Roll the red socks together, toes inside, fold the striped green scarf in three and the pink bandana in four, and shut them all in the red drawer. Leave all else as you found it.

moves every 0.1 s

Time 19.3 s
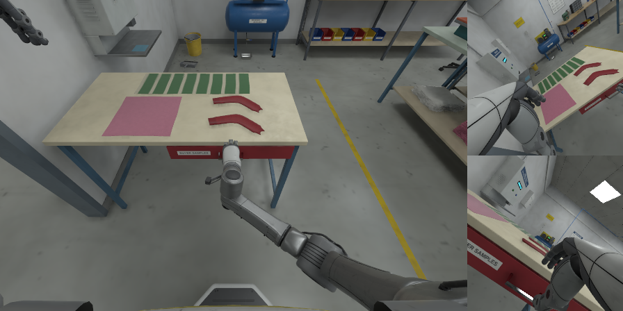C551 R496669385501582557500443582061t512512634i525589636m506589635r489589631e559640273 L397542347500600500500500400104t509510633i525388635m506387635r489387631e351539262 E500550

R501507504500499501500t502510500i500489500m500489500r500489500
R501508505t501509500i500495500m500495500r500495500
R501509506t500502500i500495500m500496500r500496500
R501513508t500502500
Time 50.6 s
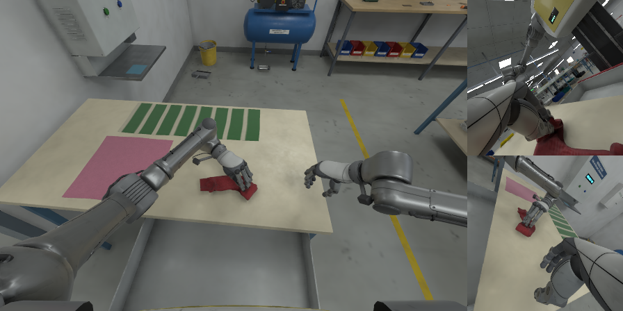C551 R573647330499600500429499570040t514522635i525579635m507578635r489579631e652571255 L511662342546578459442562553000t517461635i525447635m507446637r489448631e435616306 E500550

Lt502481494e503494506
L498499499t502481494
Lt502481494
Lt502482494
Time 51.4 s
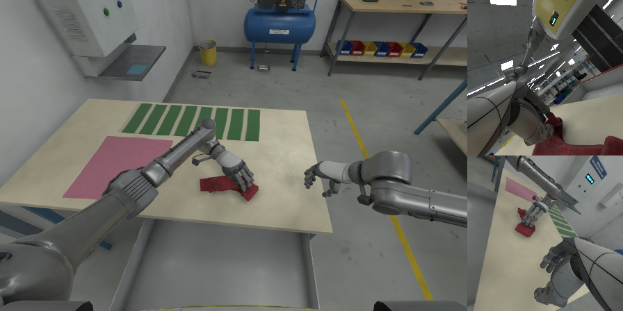C551 R573647330499600500429499570040t514522635i525579635m507578635r489579631e652571255 L510663342547578458443563553019t516467634i526433636m506432636r489430632e434615308 E500550

Li499485499m500488499r500490499
Lt499505500i499494499r500495500
Lt500501500
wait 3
L499498499
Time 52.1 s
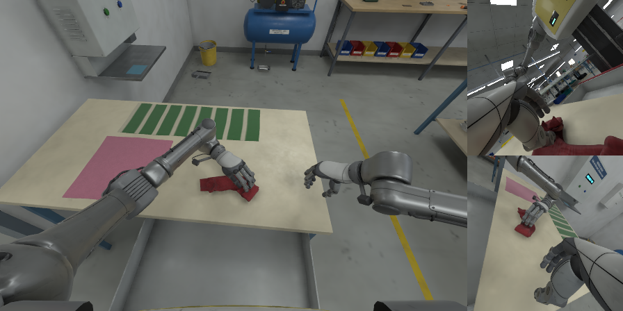C551 R573647330499600500429499570040t514522635i525579635m507578635r489579631e652571255 L510663342547578458443563553036t514475634i525423635m507423635r489423631e434615308 E500550

L498498500e500495505
L497498501e499494506
L496498502500500501500
L493496503501500502500
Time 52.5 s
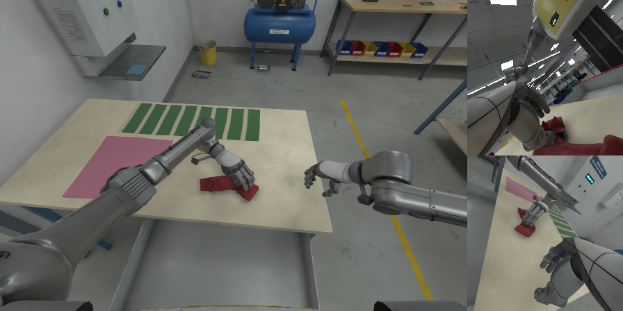C551 R572647330499600500429499570040t514522635i525579635m507578635r489579631e652571255 L509662343546578458442563552036t514475634i525423635m507423635r489423631e433613309 E500550

L492494504503500503500
L493491504505500505500
L495487503508500508500
L500483498512500513500
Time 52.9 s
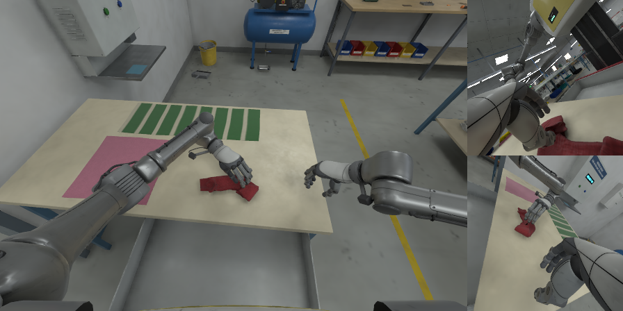C551 R573647330499600500429499570040t514522635i525579635m507578635r489579631e652571255 L507660345541583463438556556036t514475634i525423635m507423635r489423631e428611310 E500550

L506481493515500517500
L512483487517500519500
L516487483519500520500
L518493482519500520500
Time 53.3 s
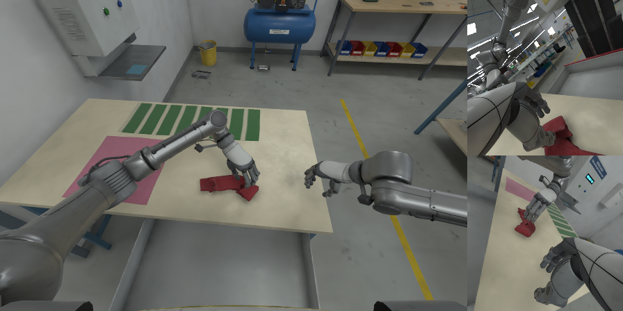C551 R573647330499600500429499570040t514522635i525579635m507578635r489579631e652571255 L510653342512599488427517566036t514475634i525423635m507423635r489423631e422607311 E500550

L519498482518500519500
L516500483515500516500
L513500486512500512500
L506499492507500506500
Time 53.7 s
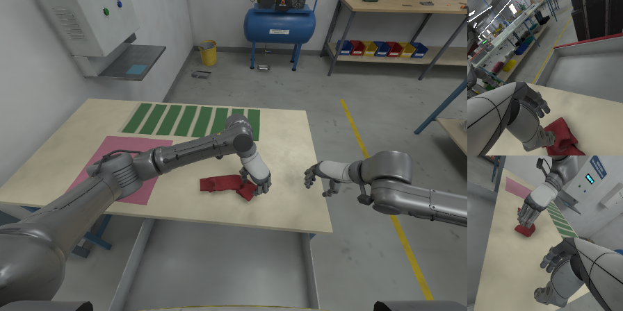C551 R572647330499600500429499570040t514522635i525579635m507578635r489579631e652571255 L516653336487598512427482566036t514475634i525423635m507423635r489423631e427604315 E500550

L501499497
hold
hold
L501502498502500503500t500499500i500501500m500501500
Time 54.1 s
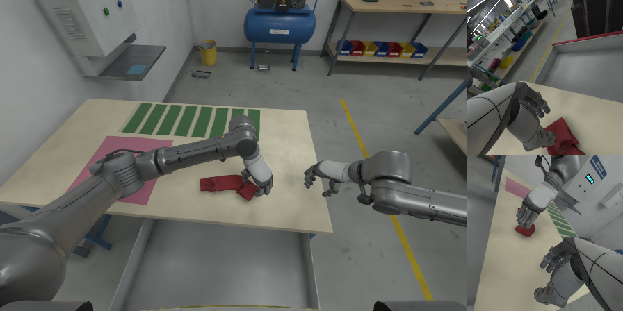C551 R572647330499600500429499570040t514522635i525579635m507578635r489579631e652571255 L517653336486598514427480566036t514475634i525423635m507423635r489423631e428604315 E500550

L503505497504500505500
L504510496506500507500
L504515496508499509500
L504518497508499508500
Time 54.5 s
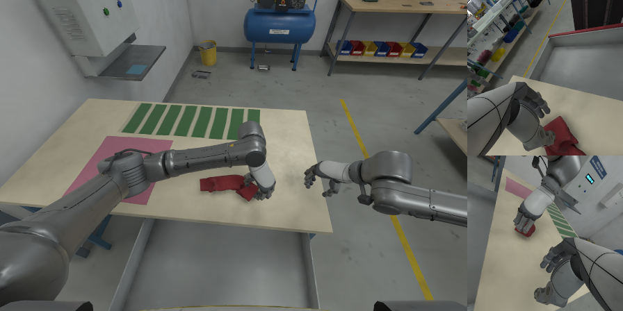C551 R572647330499600500429499570040t514522635i525579635m507578635r489579631e652571255 L518658335475594522430467563034t514475634i525424635m506424635r489423631e433604316 E500550

L502520498507500507500
L500519498505500505500
L499515498
L499508498
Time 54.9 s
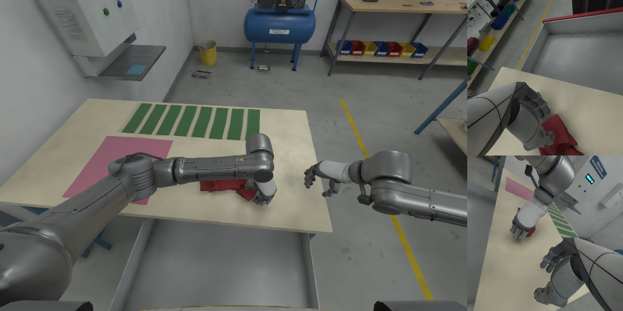C551 R572647330499600500429499570040t514522635i525579635m507578635r489579631e652571255 L519666335468590529433457560034t514475634i525424635m506424635r489423631e437606315 E500550

L499502499501501500500
hold
L500498499500500500500
Lt500498500i500501500m500501500r500501500
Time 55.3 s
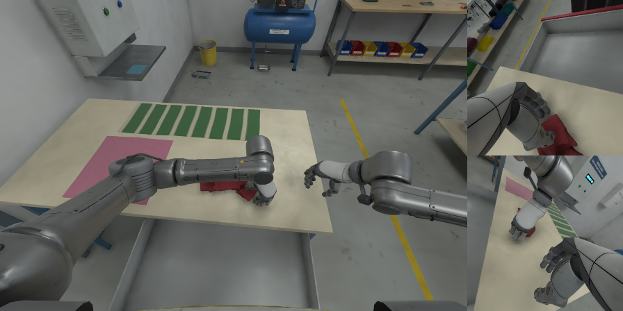C551 R572647330499600500429499570040t514522635i525579635m507578635r489579631e652571255 L519667335468590529433456560034t514475634i525424635m506424635r489423631e437606315 E500550

Lt501495500i500504500m500505500r500505500
Lt501495500i500505500m500505500
L498500500t501495500i500505500m500505500r500505500
L498500500500500499500t501496500i500505500m500505500r500505500
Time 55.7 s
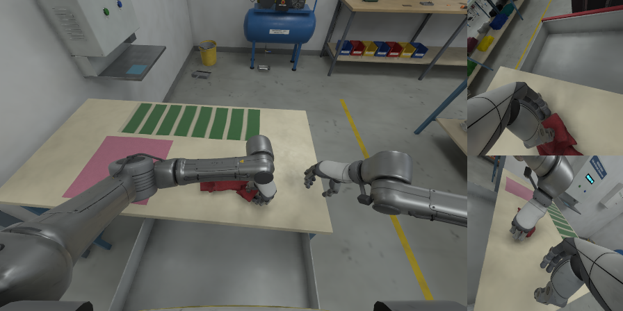C551 R572647330499600500429499570040t514522635i525579635m507578635r489579631e652571255 L519667335468590529433457560025t515470634i525429635m506429635r489428631e437606315 E500550

L497500500t501496500i500505500m500505500r500505500
L497500501499500499500t501496500i500505500m500505500r500506500
L497501501t501496500i500505500m500505500r500506500
Lt501496500i500505500m500505500r500506500
